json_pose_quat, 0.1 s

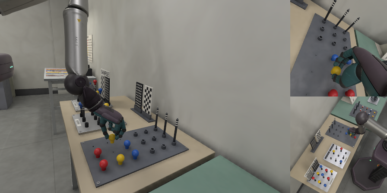R 476 -41 893, 0 0 -100, 98 -19 0, 19, tips 15 29 124, 25 62 125, 6 64 125, -10 42 57, -22 41 52. Base. Camera 369 -553 1208, 40 87 -27, 91 -40 8
{"arm": {"position": [0.476, -0.041, 0.893], "rotation": [0.003, 0.770, 0.637, 0.000], "gripper": 0.019, "thumb": [0.015, 0.029, 0.124], "index": [0.025, 0.062, 0.125], "middle": [0.006, 0.064, 0.125], "ring": [-0.010, 0.042, 0.057], "little": [-0.022, 0.041, 0.052]}, "base": [0.000, 0.000, 0.000]}

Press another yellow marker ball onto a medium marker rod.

{"arm": {"position": [0.468, 0.012, 0.929], "rotation": [-0.001, 0.745, 0.667, 0.001], "gripper": 0.004, "thumb": [0.018, 0.054, 0.115], "index": [0.022, 0.049, 0.121], "middle": [0.005, 0.053, 0.120], "ring": [-0.011, 0.042, 0.057], "little": [-0.022, 0.042, 0.051]}}
